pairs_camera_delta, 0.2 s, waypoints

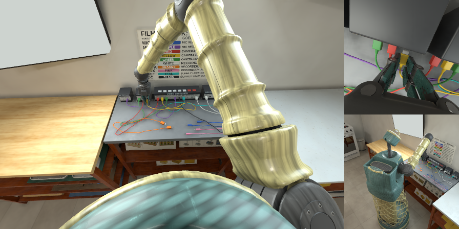R -177 -97 956, 0 65 76, 100 -3 3, 17. Base. Head -24 49. Camera 703, 0 -66 -75

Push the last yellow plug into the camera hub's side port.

position x=-1 y=-2 z=+3 grip=-17 | base forward=+0 left=+0 turn_left=+0.0
